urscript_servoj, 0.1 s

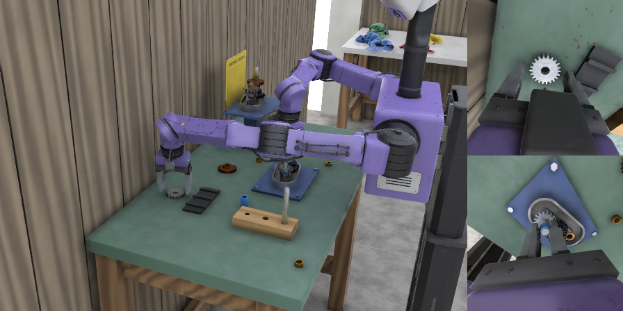R joints 101 23 88 111 66 107 -1, 382 4 108, 0 0 -100, 82 -57 0, 21. L joints 94 11 66 33 -34 -93 -37, 686 172 27, 2 -12 -99, -99 -13 0, 73. Torso joints 715. Base. Camera 96 1508 807, 26 -87 -42, -95 -30 2
servoj([1.7657, 0.3934, 1.5301, 1.9460, 1.1590, 1.8605, -0.0152]) # right
rq_move(199) # right
servoj([1.6362, 0.1982, 1.1513, 0.5696, -0.5958, -1.6229, -0.6474]) # left
rq_move(56) # left
set_torso([0.715])
set_base([0.000, 0.000, 0.0000])

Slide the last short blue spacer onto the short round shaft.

servoj([1.7308, 0.3940, 1.5042, 1.9540, 1.1315, 1.8236, 0.0073]) # right
rq_move(210) # right
servoj([1.6166, 0.1876, 1.1443, 0.5560, -0.6020, -1.6002, -0.6618]) # left
